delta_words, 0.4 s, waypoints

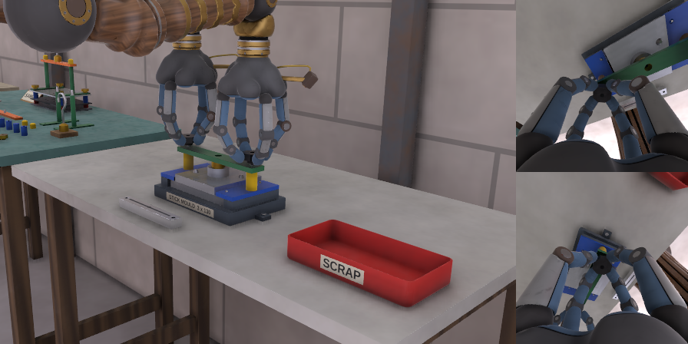R -6 268 1099, 0 100 0, -92 0 -40, 30, tips 0 -26 179, 26 -1 179, 0 24 178, -24 0 178. L -142 267 1239, 0 100 0, 88 0 -48, 29, tips 0 25 179, 24 -1 179, 0 -24 178, -25 0 178. Camera 392, 1 27 96, 100 -2 0

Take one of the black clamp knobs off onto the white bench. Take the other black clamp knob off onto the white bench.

R left 1 up 5 near 1 ccw 12 close 15t500514493i481501490m501481490r515499492 L left 1 up 5 near 1 ccw 11 close 15t500484492i478500488m499520489r521502489
